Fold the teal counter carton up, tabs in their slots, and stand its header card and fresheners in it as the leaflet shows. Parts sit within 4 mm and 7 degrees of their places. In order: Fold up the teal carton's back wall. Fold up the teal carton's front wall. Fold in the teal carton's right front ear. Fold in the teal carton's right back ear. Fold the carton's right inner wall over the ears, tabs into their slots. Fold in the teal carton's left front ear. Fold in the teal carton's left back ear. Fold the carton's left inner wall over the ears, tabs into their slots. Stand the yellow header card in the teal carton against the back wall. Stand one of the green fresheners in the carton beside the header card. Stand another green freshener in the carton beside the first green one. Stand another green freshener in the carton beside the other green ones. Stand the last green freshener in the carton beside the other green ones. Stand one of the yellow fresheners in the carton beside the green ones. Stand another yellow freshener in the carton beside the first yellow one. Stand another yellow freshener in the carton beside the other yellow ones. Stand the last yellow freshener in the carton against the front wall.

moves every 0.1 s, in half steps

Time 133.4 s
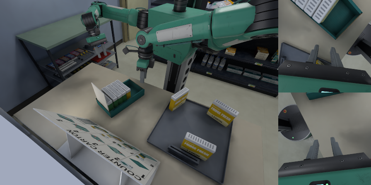C545 R439617453523594474426500432034e418574559 L506614388495600492524509597034e581526350

L622498470507432498500e618496485
L622500470507432498500e624506491
L622500470507432498500
L622500470507432498500e640552486
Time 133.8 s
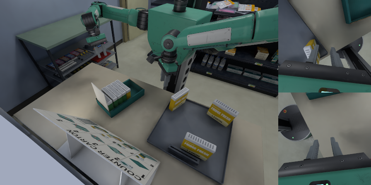C545 R438617453523594474426500432034e418574560 L532614382498600496473503596034e610528348

L619506470507434498500e642590480
L611516473506438497500e631600489
L576534481503458497500e582588492
L535548492501480499500e532560489
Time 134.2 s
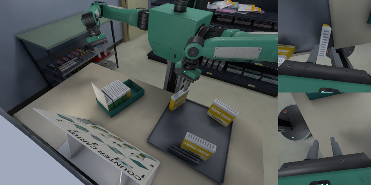C545 R439616453523594474426500433034e418574560 L551620377499600500439500579034e637548345

L511534497e504526493
Le497506497
hold
hold
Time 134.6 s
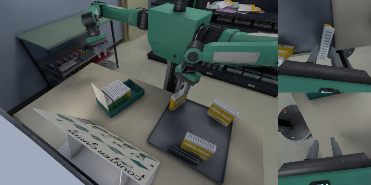C545 R439617453523594474426500432034e418574559 L552622377500600500438500578034e638551344

L500502503500504500511
L497506503500506500500
L499510501
L501514501500502500500
